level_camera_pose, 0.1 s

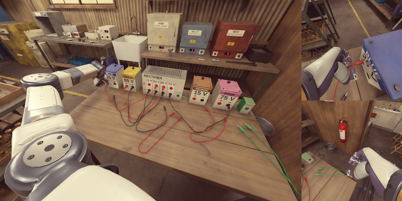R 522 243 107, 4 86 50, 100 0 -9, 22, tips 15 29 124, 21 65 126, 4 65 125, -12 66 122, -28 68 109. L -353 486 752, 33 86 38, 94 -25 -24, 12, tips 17 -28 107, 17 -66 108, 6 -44 70, -10 -40 62, -21 -39 57. Base. Head 39 41. Camera 545, 0 66 75, 100 0 0
R631561277504586550600500491022t500500500i500500500m500500500r500500500l500500500 L412622438533586538594475476012t500500500i500500500m500500500r500500500l500500500 B500500500 E500500

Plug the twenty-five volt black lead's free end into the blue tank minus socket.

R631561277504586550600500491021 L416621430521587544598482490012i499500500m499500503r500500502l500500502
